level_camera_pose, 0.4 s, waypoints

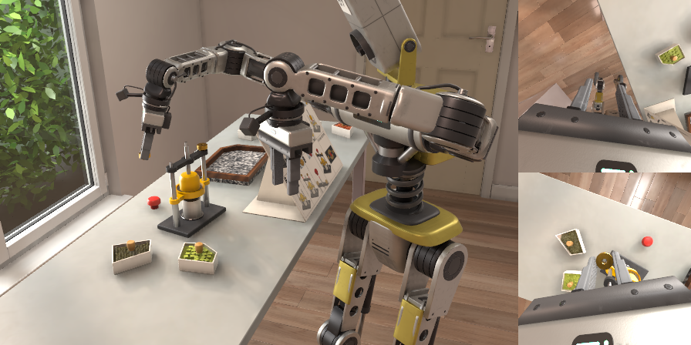R -307 517 1336, -29 95 -5, -18 0 98, 29. L 36 436 950, 0 100 0, -49 0 87, 43. Base. Camera 1633, -1 40 92, 100 3 0
R423629584471595495482500598029 L509609487500600500451500587043 B500500500

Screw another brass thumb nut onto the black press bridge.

R425629584471595494480500598019 L509609488500600500451500587043 B499500499
